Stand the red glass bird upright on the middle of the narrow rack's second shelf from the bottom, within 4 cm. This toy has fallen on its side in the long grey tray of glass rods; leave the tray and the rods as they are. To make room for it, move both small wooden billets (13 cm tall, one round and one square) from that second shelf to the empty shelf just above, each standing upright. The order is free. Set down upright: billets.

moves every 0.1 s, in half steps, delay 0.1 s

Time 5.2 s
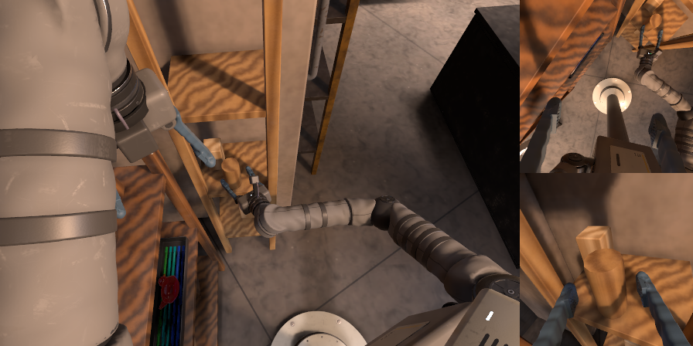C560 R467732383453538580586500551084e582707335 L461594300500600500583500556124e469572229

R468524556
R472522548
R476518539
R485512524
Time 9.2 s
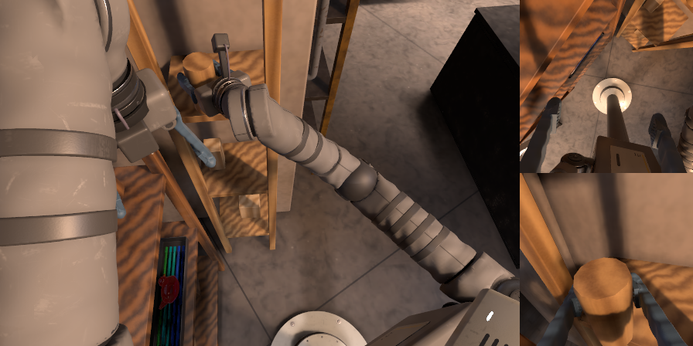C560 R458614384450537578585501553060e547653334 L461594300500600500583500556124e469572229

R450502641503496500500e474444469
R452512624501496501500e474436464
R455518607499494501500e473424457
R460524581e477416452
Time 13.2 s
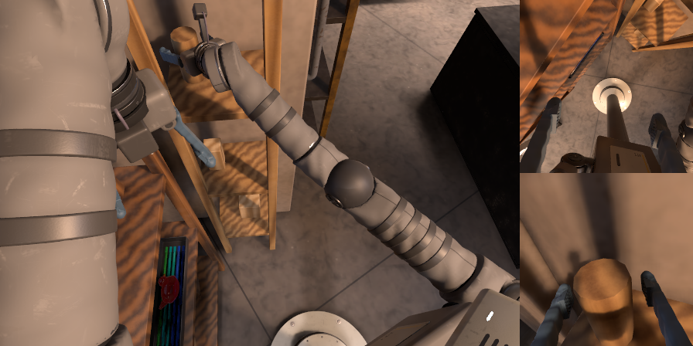C560 R445624417448537577583500556100e538636322 L461594300500600500583500556124e469572229

hold
hold
hold
hold
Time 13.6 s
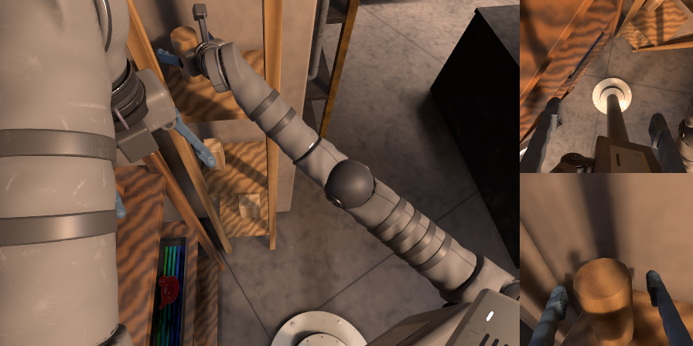C560 R444624417448537577583500556111e538637322 L461594300500600500583500556124e469572229

hold
R507496490
R521488470
R539484446
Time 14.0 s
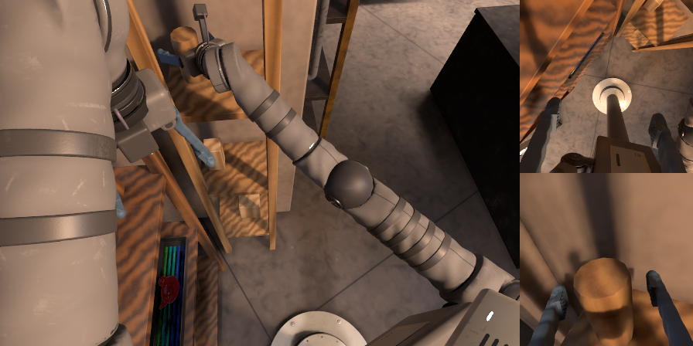C560 R445624417448537577583500556111e538638322 L461594300500600500583500556124e469572229

R556480423501502499500e510602524
R567490400503506494500e514604522
R572506380507512490500e519600518
R566528363510514490500e520600511
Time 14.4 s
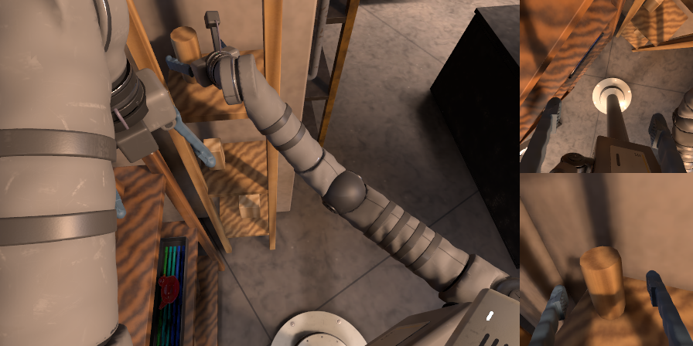C560 R454621404450536579584498554111e539654326 L461594300500600500583500556124e469572229

R556548356511512491500e521598507
R543566355511506494500e523596503
R533582357510502496500e525594497
R525600368506498497500e528598491
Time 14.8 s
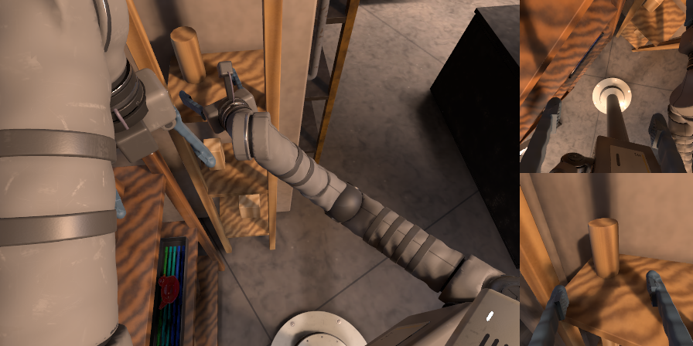C560 R463628381456532584587491549111e543671328 L461594300500600500583500556124e469572229

R518618387504494499500e532606484
R512638416499492499500e539614477
R506654450496492499500e548620471
R500664483492492500500e552618467
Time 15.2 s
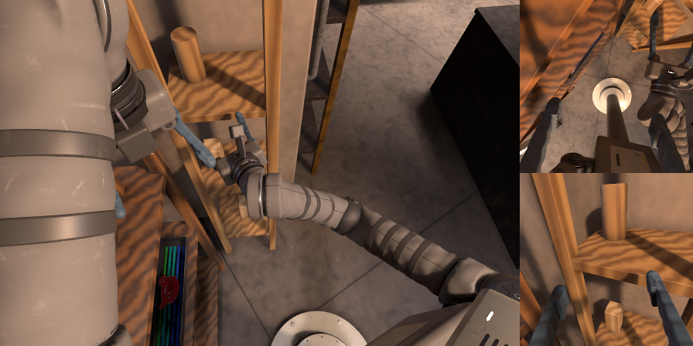C560 R466647364453530583585490552111e548689326 L461594300500600500583500556124e469572229

R496668510490494499500e557610464
R491666530490494499500e557600464
R488664544490496499500e556586465
R485660553492498500500e552574467
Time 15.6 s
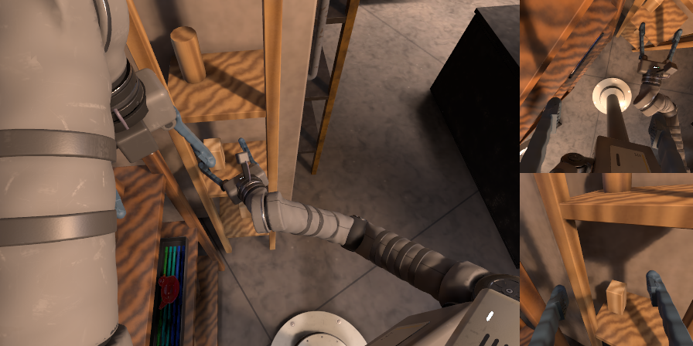C560 R465674365450534580583492555111e557707320 L461594300500600500583500556124e469572229

R485658561490498502500
R481652568492498503500
R480648575493498504500
R478640582496498504500e527526487
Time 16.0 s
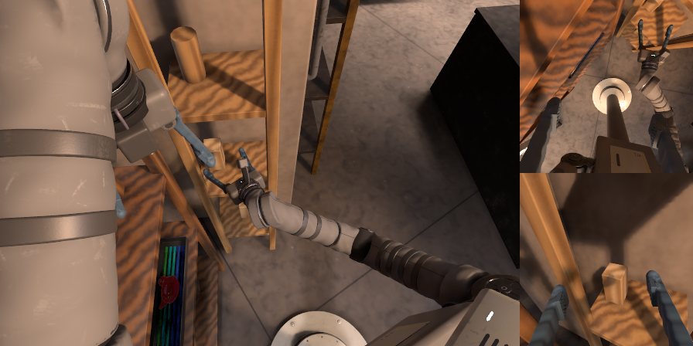C560 R462699376450538578583495556111e565718315 L461594300500600500583500556124e469572229

R479626588497496506500
R479606588497496506500
R477582584497496506500
R476556571
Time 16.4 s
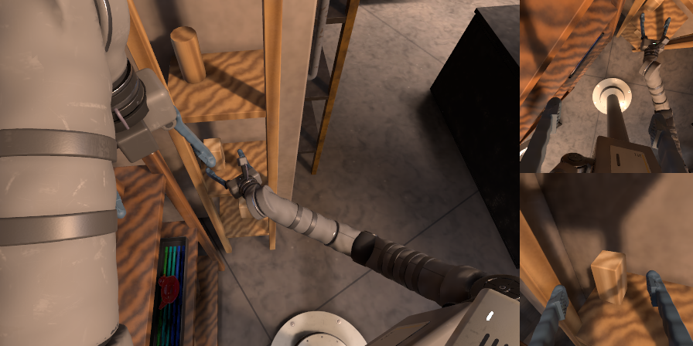C560 R459720390448538576582498557111e568721313 L461594300500600500583500556124e469572229

R472536557500498503500
R474520539
hold
hold
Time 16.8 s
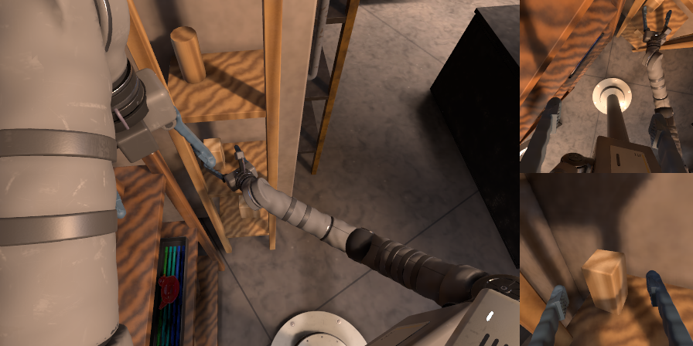C560 R455726399447538576582500558111e564718314 L461594300500600500583500556124e469572229

hold
R499498501
hold
R499502504
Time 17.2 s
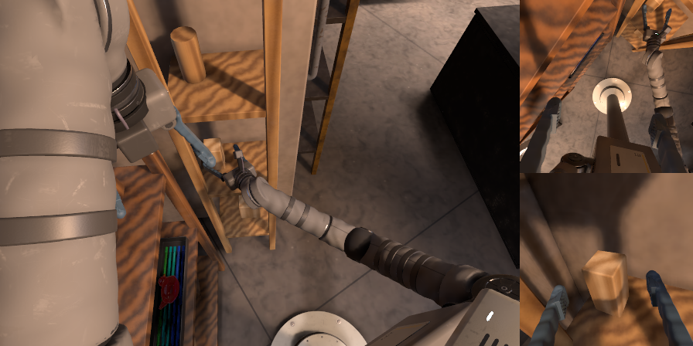C560 R454726399446537576582500558111e563717315 L461594300500600500583500556124e469572229

R492516517500494500500
R482532533500488500500
R472540546500486500500
R464540551500488500500
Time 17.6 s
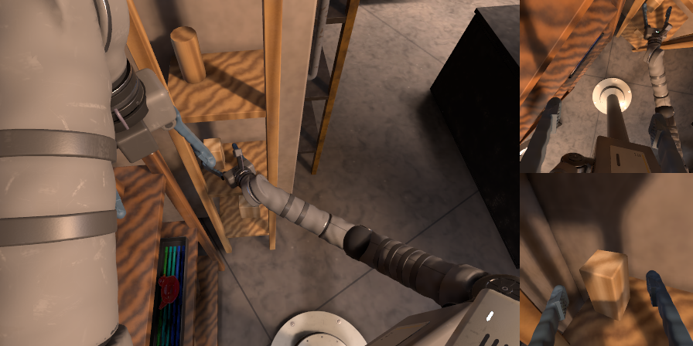C560 R452729402444537574579500561111e563716316 L461594300500600500583500556124e469572229

R460534553
R461530551
R464524543
R471520533
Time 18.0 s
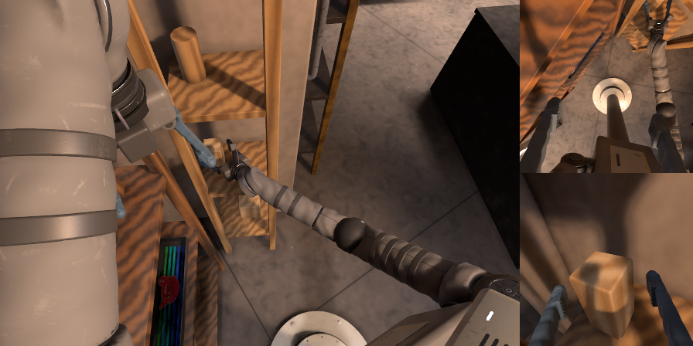C560 R446735411441537571577500564111e556707319 L461594300500600500583500556124e469572229

R480512520
hold
hold
hold
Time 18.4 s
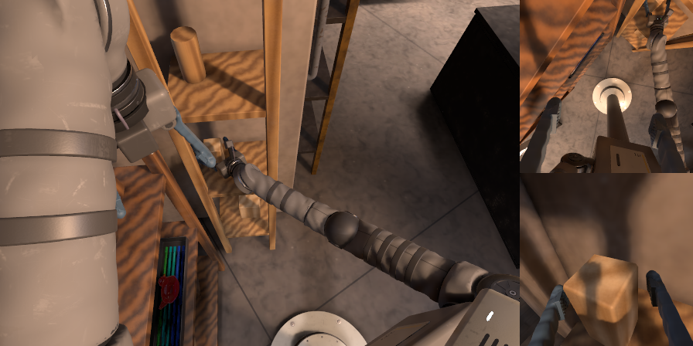C560 R443737415441537571577500564111e548698319 L461594300500600500583500556124e469572229

hold
hold
R500500500500500500460
R500500500500500500460
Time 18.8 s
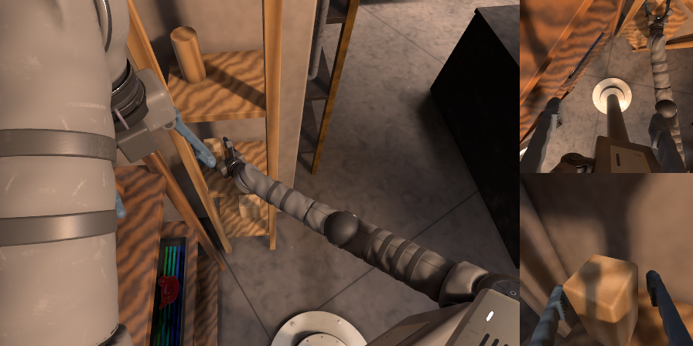C560 R443737415441537571577500564111e548697319 L461594300500600500583500556124e469572229

R500500500500500500460
hold
hold
R500500500500500500460
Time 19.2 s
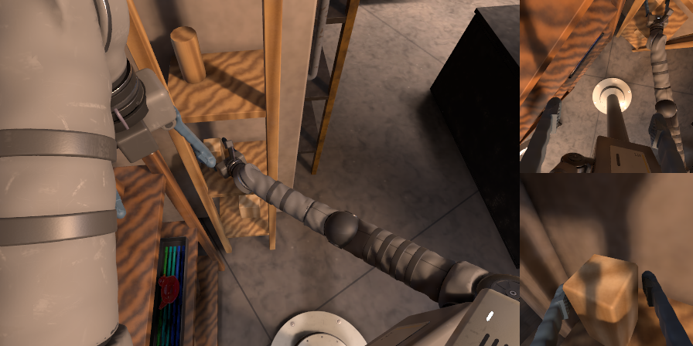C560 R443737415441537571577500564092e548697319 L461594300500600500583500556124e469572229

R500502500500500500490
R500502500500500500490
R506488497500500500490
R515468487500502500500
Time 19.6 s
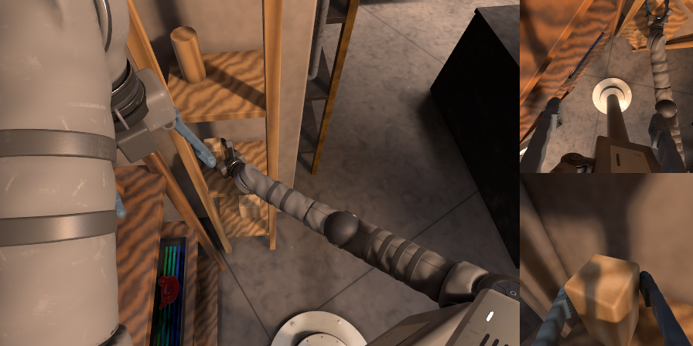C560 R443737415441537571577500564091e547697319 L461594300500600500583500556124e469572229

R526438473500504500500e559562505
R538412456503506500500e568568505
R547396440501508501500e569564503
R553384426501508501500e562552502
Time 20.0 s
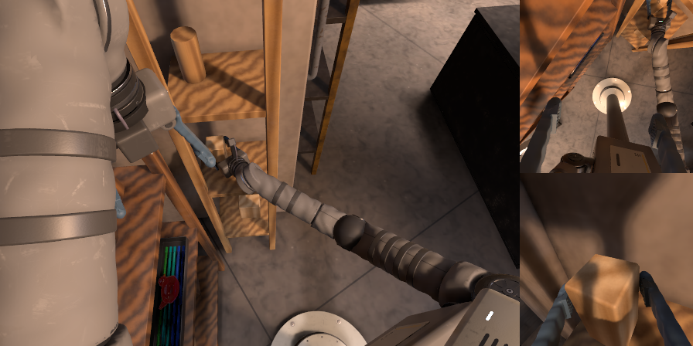C560 R448727410443538573579499562091e555705320 L461594300500600500583500556124e469572229

R553374414500508500500e550536504
R548372407500506500500e534520508
R540370405e519504510
R531372402500504500500e504492513
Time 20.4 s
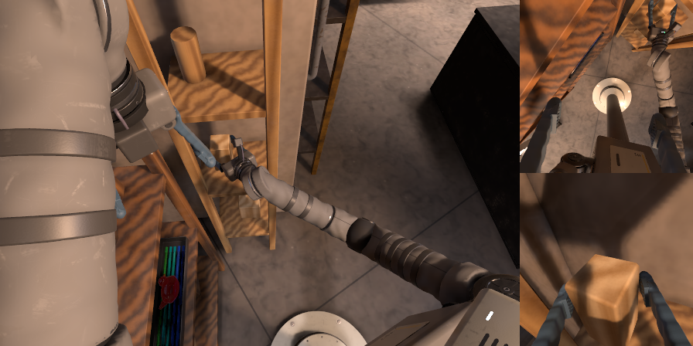C560 R456708397446538575581499559091e564713320 L461594300500600500583500556124e469572229

R524370401500502500500e490478516
R520368399e480466517
R517366399e472454523
R514364402499498501500e466440526
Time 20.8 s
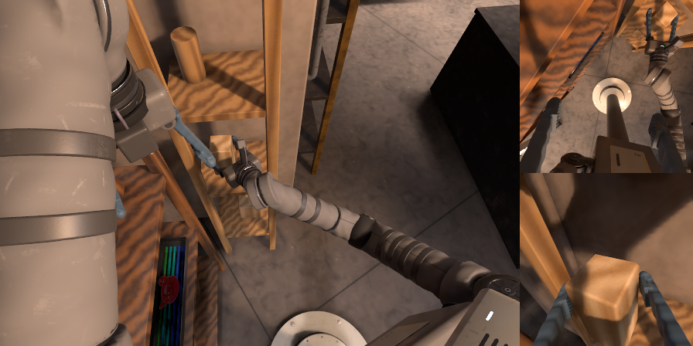C560 R460688380446538576581499558090e564711322 L461594300500600500583500556124e469572229

R513360409e461426532
R513354418e457410533
R513348432e455394537
R513342449501502501500e458378537
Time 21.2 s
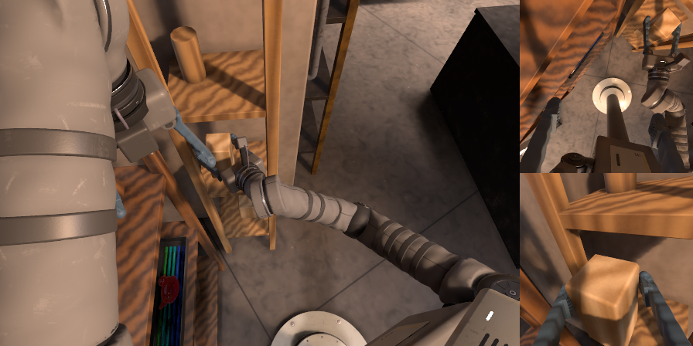C560 R463665366446538575581500559090e559700327 L461594300500600500583500556124e469572229

R517338471501504501500e464366537
R518334493500506503500e468358533
R520338517499510501500e475356526
R522344541499516501500e480360517
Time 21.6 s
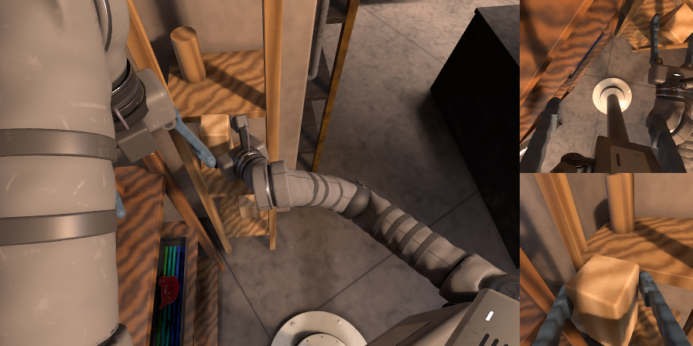C560 R465640362447538576582501557090e552680333 L461594300500600500583500556124e469572229

R524362570499524501500e485372507
R524386602499532501500e484390499
R520420620499540501500e479410485
R513454624500548500500e469426472
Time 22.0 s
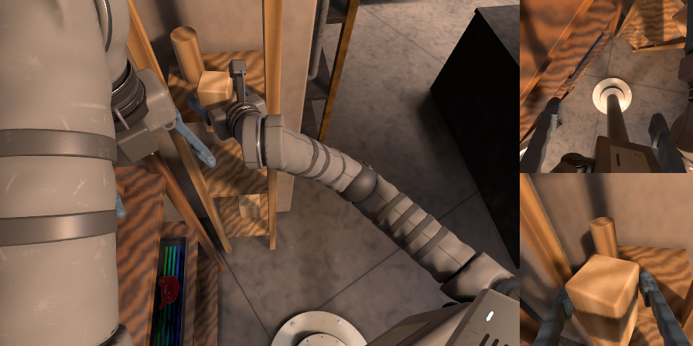C560 R469618374458539582590502545090e549658335 L461594300500600500583500556124e469572229

R504486610503552500500e461442462
R497510592508548497500
R494522572508536497500
R494524558
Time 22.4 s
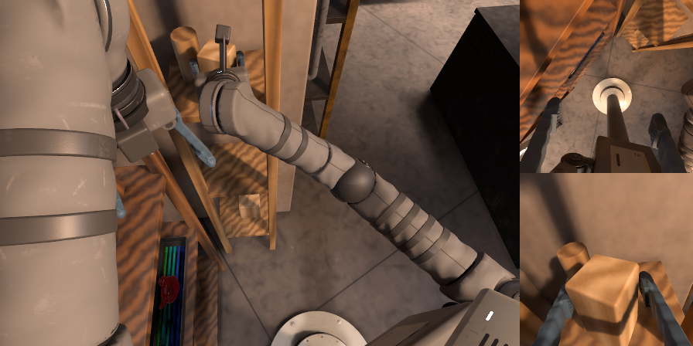C560 R469616392483539591598500518090e543647330 L461594300500600500583500556124e469572229

R495520542503506500500
hold
hold
hold
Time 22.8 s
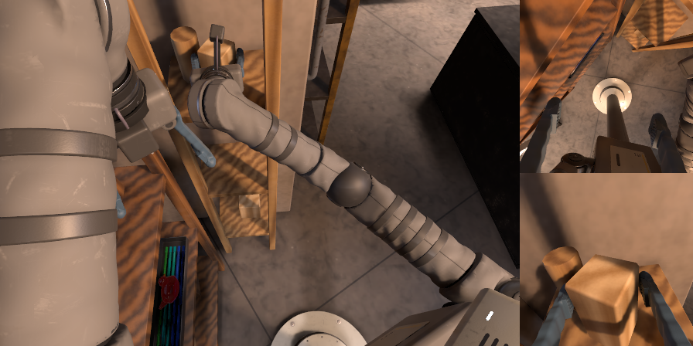C560 R468619399488537592599500513090e541647327 L461594300500600500583500556124e469572229

hold
R500510500
R500522500
R500528500
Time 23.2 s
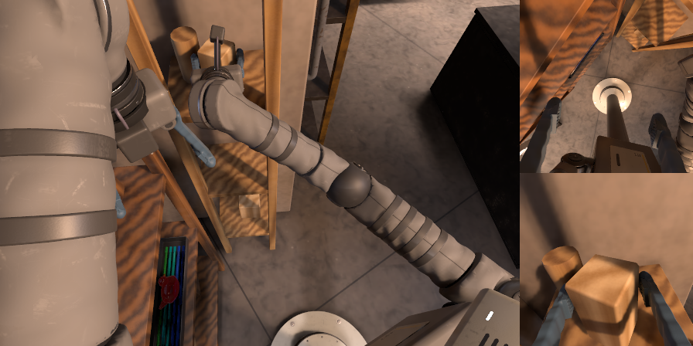C560 R468620399487537592599500514090e541647327 L461594300500600500583500556124e469572229

R500526500
hold
hold
hold
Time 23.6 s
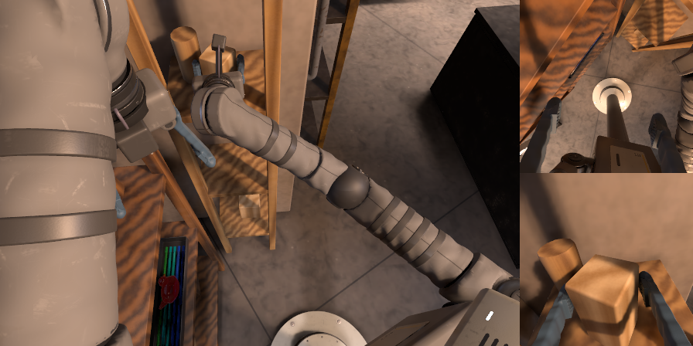C560 R468624399487537592599500514090e541651328 L461594300500600500583500556124e469572229

R500504500500500500523 L500500500500500500484
hold
hold
R501504501497500500500
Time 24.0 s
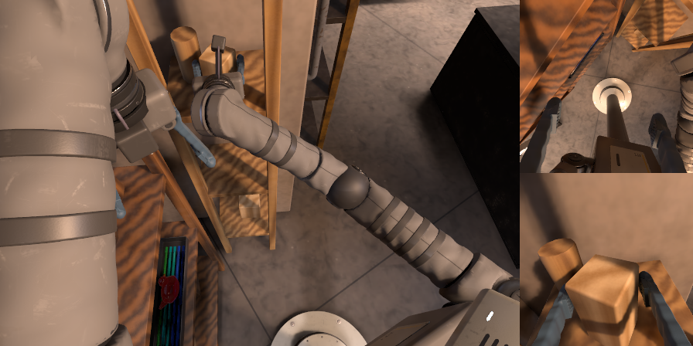C560 R468624399487536592599499514090e541652328 L461594300500600500583500556123e469572229

R501502501
hold
R500498494501500501500
R501494473513496504500e516530515
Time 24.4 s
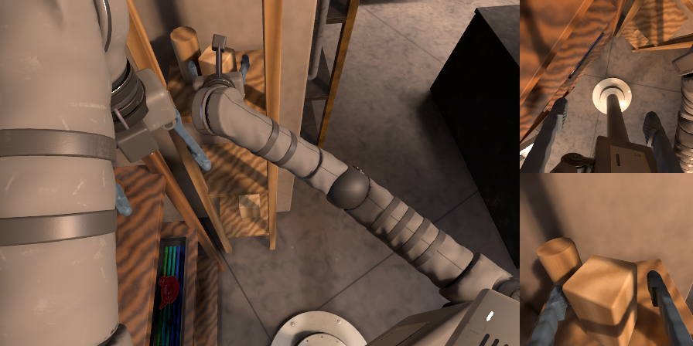C560 R468624399487537592599500514113e541651328 L461594300500600500583500556108e469572229

R505492446526490505500e529560528
R509492416543482508500e544592535
R511496394550476509500e553610535
R521498372547472509500e557604530
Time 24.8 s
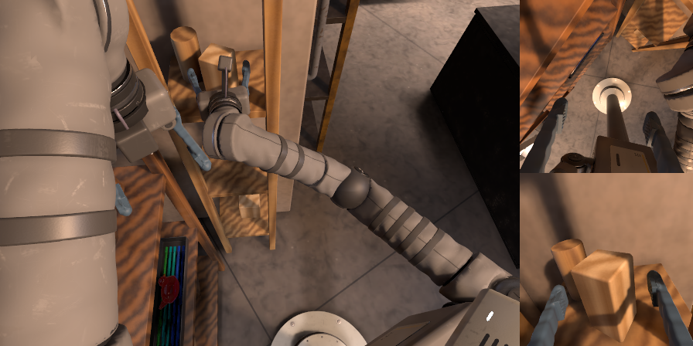C560 R469623390480522596598500520113e545659332 L461594300500600500583500556108e469572229

R538498364538472507500e557584528 L504502504500502500500
R572500380520472503500e567560534 L522510521503510494500
R609502411504472499500e583538544 L544522543503520489500
R637502457493476496500e601520554 L572536570505532480500
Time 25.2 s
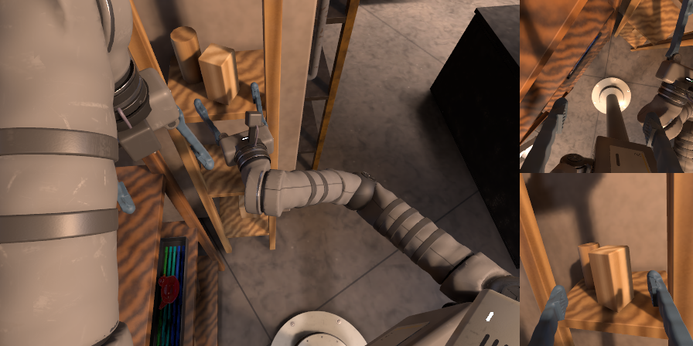C560 R477622369464503593593499536113e555674337 L463595302502600501584498554108e468572230

R653504495484480493500e614508558 L592548589505540474500
R657506525481486490500e622500555 L607556599509546470500
R659508540480490492500e628498549 L615562603512548467500
R660510547480494492500 L620564603514548466500
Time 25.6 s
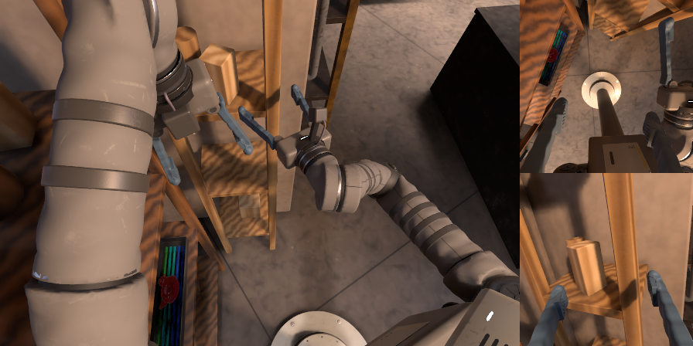C560 R501623368454511588588499547113e572678346 L478603316515599502593485533108e465577240

R661510550482496493500 L622568602516548463500
R661514550484498493500 L623570600518544462500
R659516549487500493500 L624572599521542462500
R659518546489502494500 L624574596522538460500
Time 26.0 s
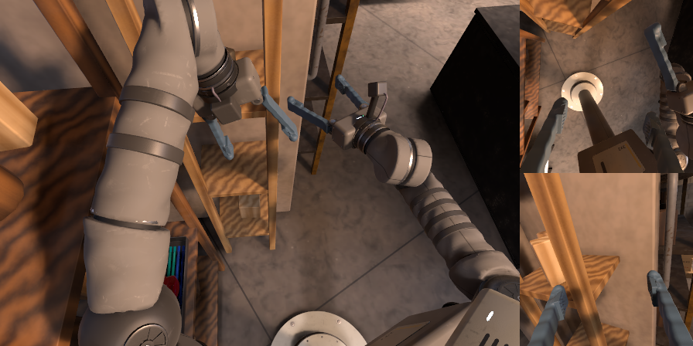C560 R527625376452521585587500549113e593680351 L497614333535594503594465506108e462587254

R660518542489504494500 L626576594523536459500
R656520537491506494500e619526487 L623580592526532456500
R650520532493508496500e611528480 L623582589529528453500
R636522526e596532476 L623584586530522451500
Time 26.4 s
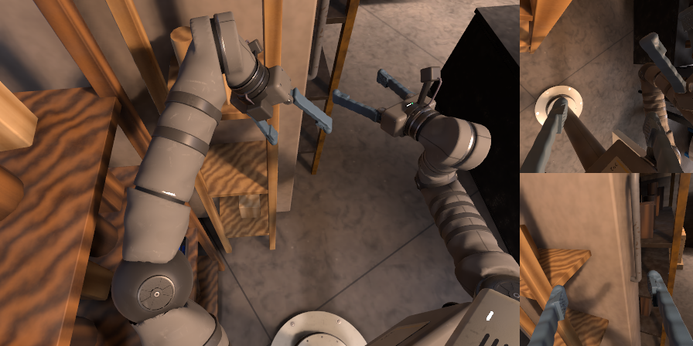C560 R553628383453527584588500548113e612685351 L518627348556583505582446482108e461600268

R622518521497506497500e569534475 L621586585532516450500
R599516516497506497500e544530478 L621590585533508449500
R578514512 L617592583533502446500
R550510506 L614596583533494443500
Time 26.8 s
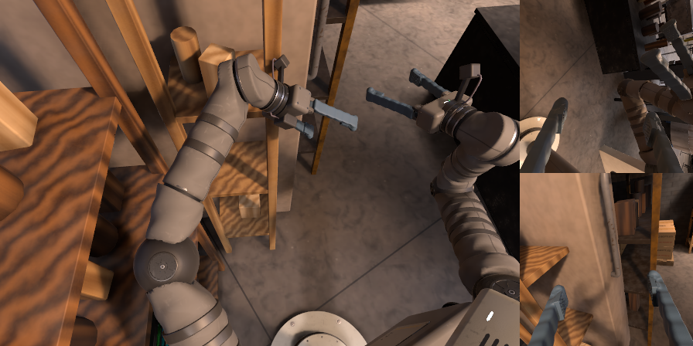C560 R572631387456529585589500546113e624691347 L538641362576564511563431464108e458618278

R527506504 L609600583532486442500
L600606583532474439500
R503500500500502500500 L589610581527464437500
L569612575525454437500e507702496
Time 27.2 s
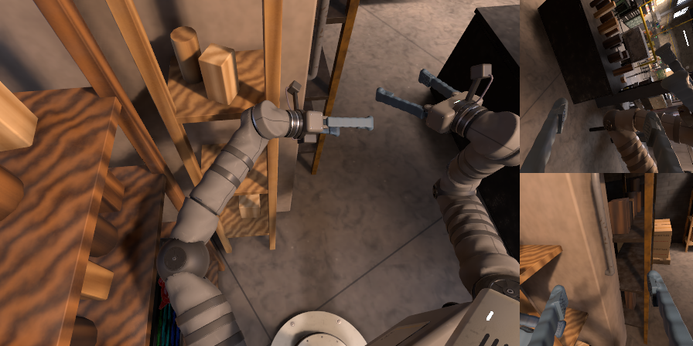C560 R577632387457529585589500545113e626693345 L555658375591533526542421455108e457645285

R500500500 L548610566519444440500e514692480
L513610546512436445500e504676462
L483608526505430452500
L448608499497424460500
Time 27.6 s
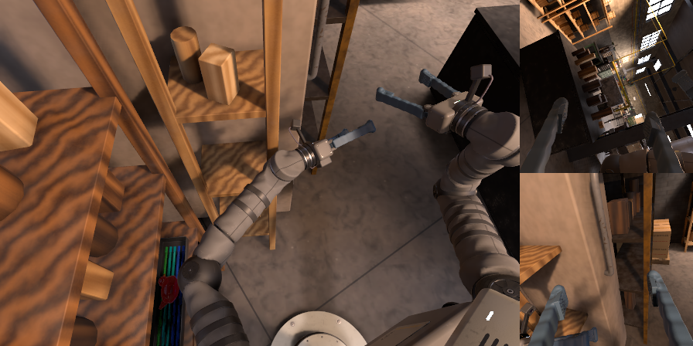C560 R577632387457529586590500545113e627693345 L563675385584499554527414457108e458676284

L422604477490422468500e496668404
L396598455481420476500e500664388
L380594439476420482500e517664377
L369590428470424491500e522642377
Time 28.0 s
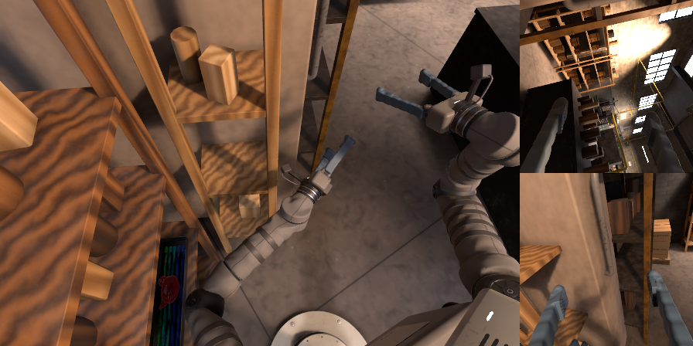C560 R577632387457529586589500545113e627693345 L550691382553491585526407474108e457702271

L363584420466428495500e525616385
L357576414463432498500e523590399
L357572409460434501500e524572412
L357566406459438502500e530562423
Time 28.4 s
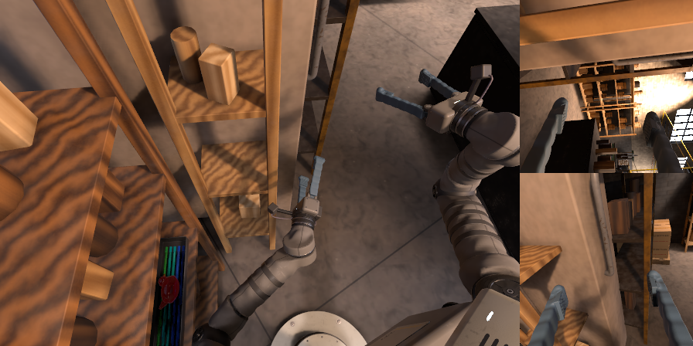C560 R577632387457529586589500545113e626693345 L528704369516508598528404503108e459722252

L359562404456440505500e536554432
L359558402455444506500e542550440
L360556400453448508500e547544446
L360554397452450506500e552542453
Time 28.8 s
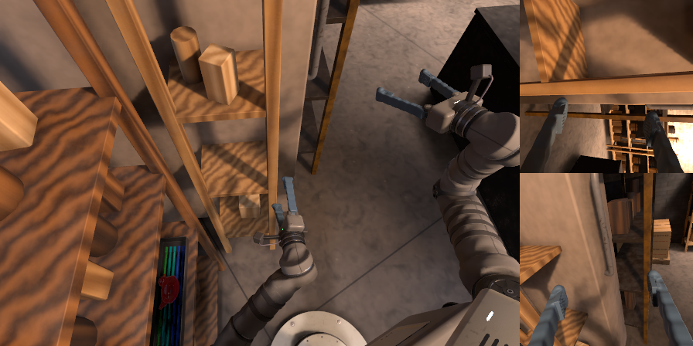C560 R577632387457529586589500545113e627693345 L505714354484531594524409534108e464731240

L361552396451452508500e559538460
L363552394451454508500e563534467
L364550393449456509500e566532472
L364548390448458508500e568528479
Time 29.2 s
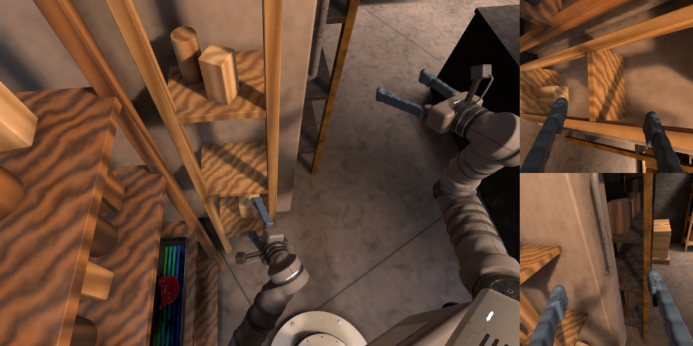C560 R577632387457529586589500545113e627693345 L482723337461553575515423562108e471737232

L366546389448460505500e569522486
L367544387448462505500e566518495
L367544387448464505500e575516503
L371544386446466504500e578510514
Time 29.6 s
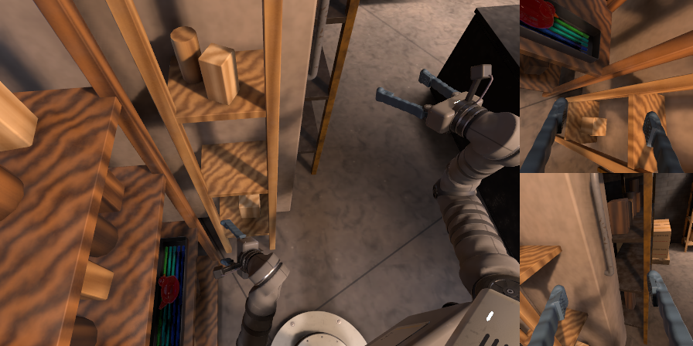C560 R577632387457529586590500545113e627693345 L460730319446569548501444583108e481741228

L373544384445466502500e581506526
L381544387445468499500e575498537
L390544395448470496500e560494542
L405546414456476496500
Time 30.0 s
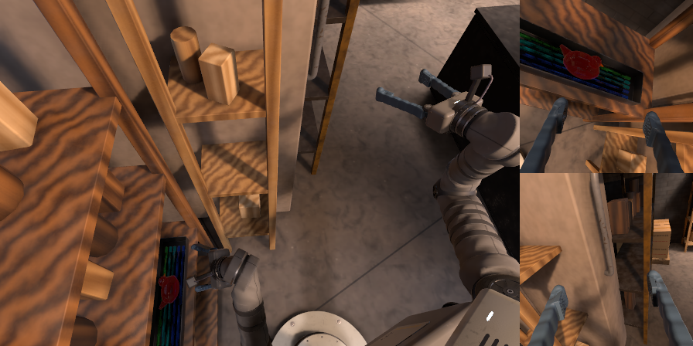C560 R577632387457529586590500545113e627693345 L440737301440579515486471594108e493742231

L421548435466482495500
L441548463
L459544485492496500500
L476530496
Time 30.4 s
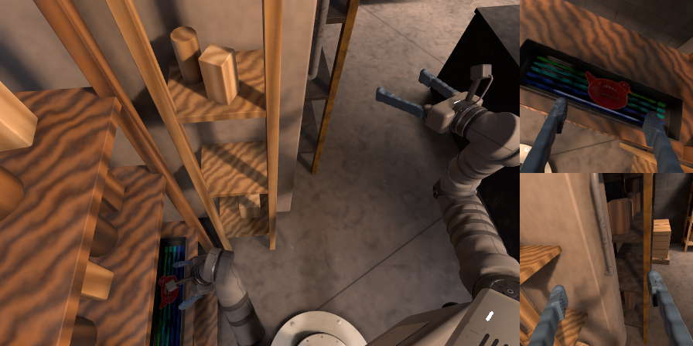C560 R577632387457529586590500545113e627693345 L428745291442581496476488596108e495742234

hold
L496506501
hold
hold
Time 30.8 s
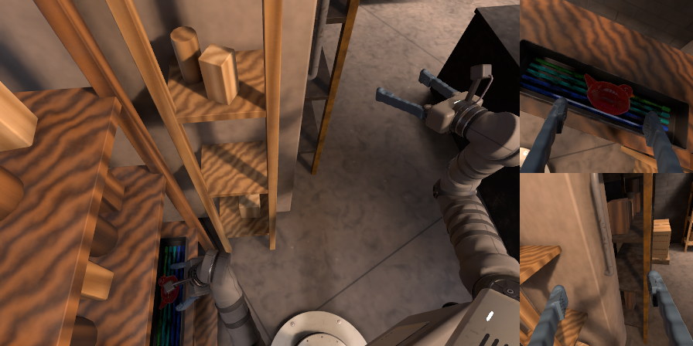C560 R577632387457529586590500545113e627693345 L425748291442581495476488596108e492742231

hold
L490518504494500506495
L480536509490500510500
L470550507489500511500e452500472
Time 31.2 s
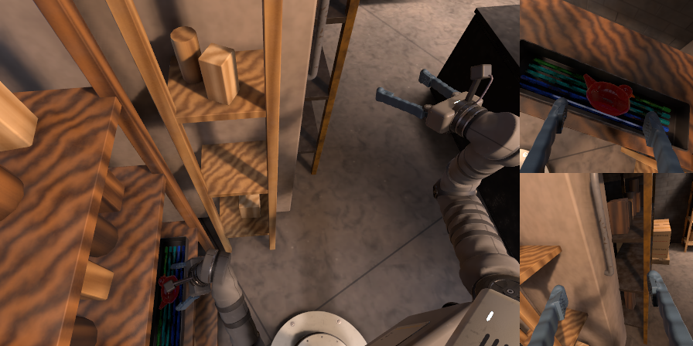C560 R577632387457529586590500545113e627693345 L425749291440580494476489597108e491742231

L466550503490500510500
L466546500
L466542498
L470536496
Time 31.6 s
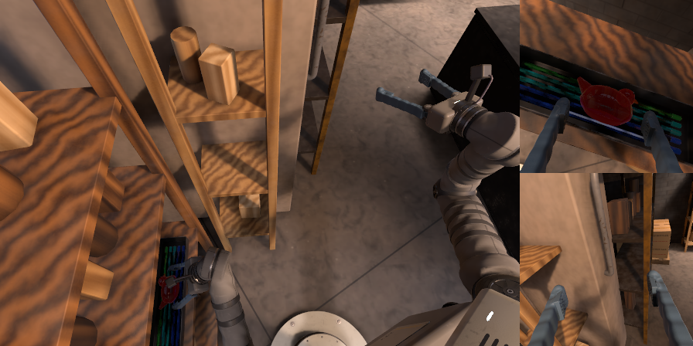C560 R577632387457529586590500545113e627693345 L419758292436576490476493597103e484742226

L476530496
L486520497
hold
hold
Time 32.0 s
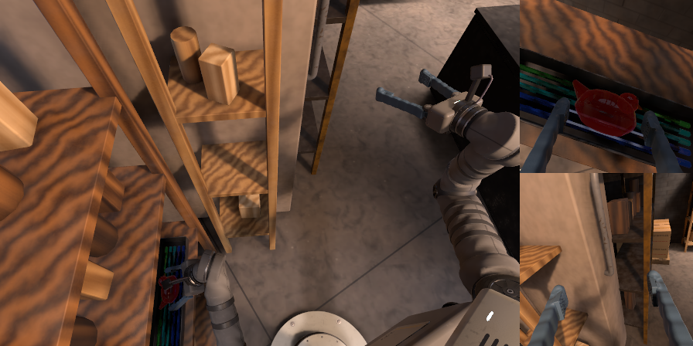C560 R577632387457529586590500545113e627693345 L416762291436576490476493597103e480742224

hold
hold
R500500500500500500473 L500500500500500500460
L500500500500500500460
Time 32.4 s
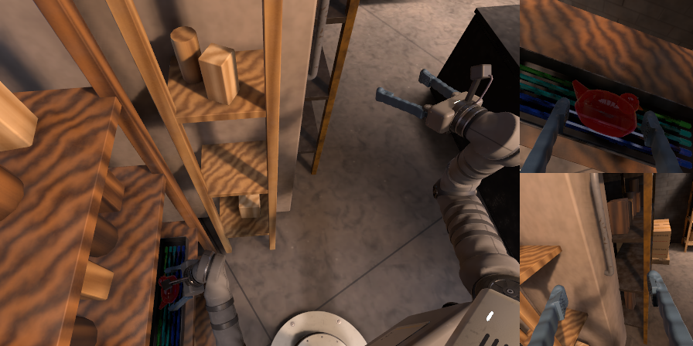C560 R577632387457529586590500545113e627693345 L416762291436576490477493597103e480742223

L500500500500500500460
L500500500500500500460
L500500500500500500490
L500500500500500500490
